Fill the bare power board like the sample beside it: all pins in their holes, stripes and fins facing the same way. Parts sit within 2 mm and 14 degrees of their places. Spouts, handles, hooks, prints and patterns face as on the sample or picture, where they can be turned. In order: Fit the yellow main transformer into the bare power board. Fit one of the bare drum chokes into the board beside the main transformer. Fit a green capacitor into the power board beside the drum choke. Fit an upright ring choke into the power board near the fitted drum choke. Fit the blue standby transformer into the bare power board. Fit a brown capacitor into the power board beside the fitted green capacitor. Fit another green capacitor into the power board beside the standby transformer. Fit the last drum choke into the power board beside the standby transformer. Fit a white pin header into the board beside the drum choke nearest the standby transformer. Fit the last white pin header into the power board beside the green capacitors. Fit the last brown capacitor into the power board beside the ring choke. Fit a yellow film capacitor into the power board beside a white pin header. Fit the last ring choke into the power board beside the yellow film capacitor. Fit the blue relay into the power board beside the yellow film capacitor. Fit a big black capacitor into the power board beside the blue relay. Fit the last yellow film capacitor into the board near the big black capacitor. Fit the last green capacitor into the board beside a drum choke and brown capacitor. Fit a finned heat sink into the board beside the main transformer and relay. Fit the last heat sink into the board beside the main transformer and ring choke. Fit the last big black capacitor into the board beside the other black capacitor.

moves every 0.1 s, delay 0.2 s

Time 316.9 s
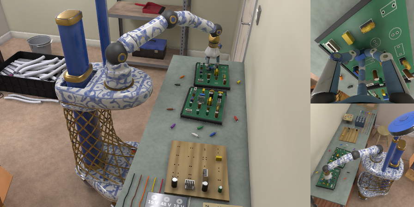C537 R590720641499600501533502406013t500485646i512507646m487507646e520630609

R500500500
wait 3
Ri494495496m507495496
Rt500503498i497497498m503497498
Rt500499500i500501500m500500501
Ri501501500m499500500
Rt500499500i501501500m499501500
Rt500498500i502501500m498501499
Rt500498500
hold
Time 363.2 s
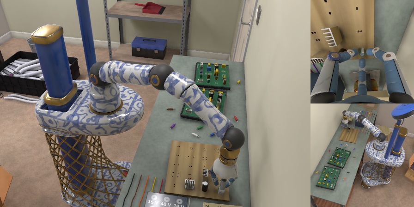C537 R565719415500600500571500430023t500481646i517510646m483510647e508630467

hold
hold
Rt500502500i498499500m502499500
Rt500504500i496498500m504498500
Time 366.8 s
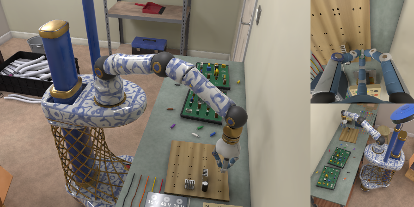C537 R569707432500600500571500430011t500487646i511507646m488506647e511625485

B499535500
B500522500
hold
hold
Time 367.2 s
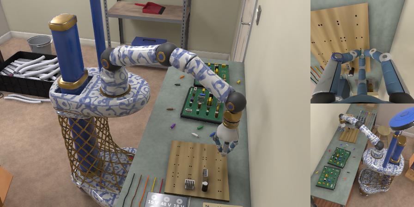C537 R573707450499600500571500430011t500487646i511507646m488506647e514625503

hold
hold
hold
hold
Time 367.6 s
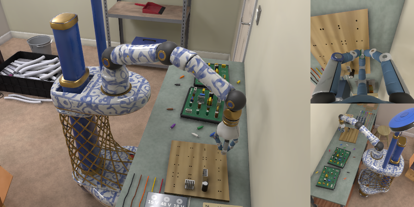C537 R573707452499600500571500430011t500487646i511507646m488506647e515625505

R500500502
R501500511500499500500
R503499522500497500500
R505499534500497500500i492494495
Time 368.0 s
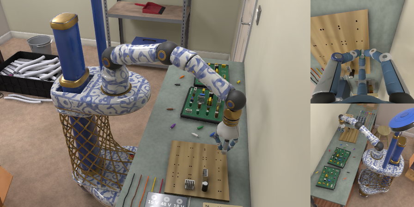C537 R574707452500600500571500430011t500487646i511507646m488506647e515625505

R506499543500497500500
R506499549500497500500
R506499552500496500500
R507499552500496500500
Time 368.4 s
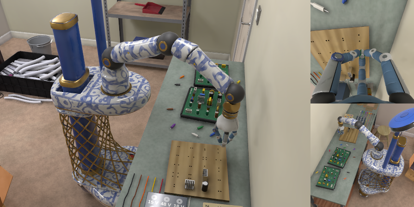C537 R575707465500600500574500432010t500486646i512506646m488506647e516617513

R507499553500497500500
R507500553500497500500
R507500552501497500500
R507499552501497500500
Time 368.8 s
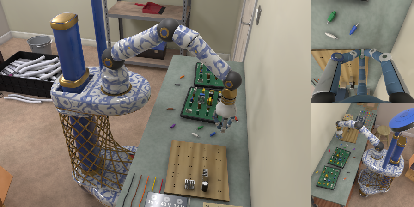C537 R578707487500600499577499436010t500486646i512506646m489506647e516608525

R507499552500497501500
R507499552500497501500
R507500552500497500500
R507499552501496500500
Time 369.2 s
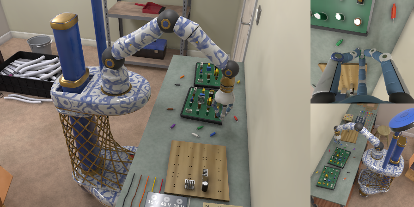C537 R581707509500600499580499440010t500486646i512506646m489506647e516603536

R507499552501496500500
R507500552500497500500
R507500552500497500500
R507499553500497500500
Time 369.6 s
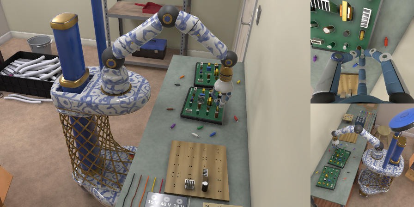C537 R584707528500600499583500444010t500486646i512506646m489506647e516602546

R507499552500497500500
R507500552500497500500i492496496
R508499552501496499500
R507499552501496499500
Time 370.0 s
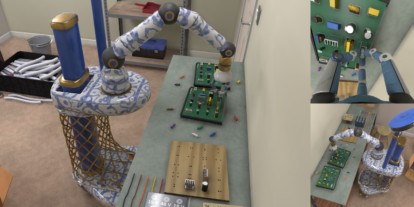C537 R587707553500600499585500448010t500486646i512506646m489506647e517603556

R507500552500497500500
R507500553500497500500
R507500553500497500500
R507499552500497500500
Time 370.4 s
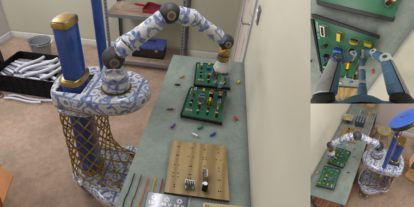C537 R590706574500600499588499452011t500486646i512506646m488506647e518606566

R507500550500497499500
R506506540
R504512527
R502516514
